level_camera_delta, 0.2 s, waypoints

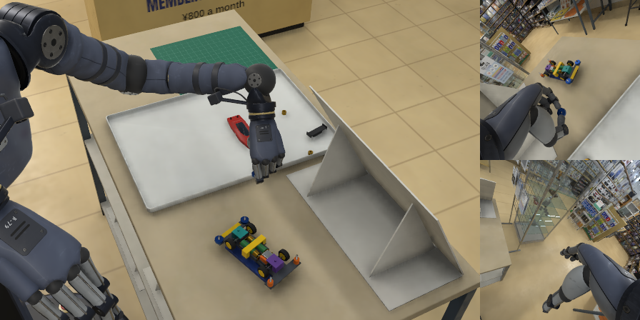R -190 542 341, 0 100 0, 90 0 -43, 96, tips 15 -12 123, 21 106 124, 4 106 125, -13 107 122, -28 104 102. L 42 941 909, 0 100 0, -13 -1 99, 5, tips 18 -32 107, 19 -60 108, 7 -45 65, -10 -42 57, -22 -41 52. Base. Camera 1010, 0 70 71, 100 0 0

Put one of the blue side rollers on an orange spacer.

R500500500500500500500t500500500 L519499449500500499496t500498499i500503498m500500500r500501500l500500500 B500500500
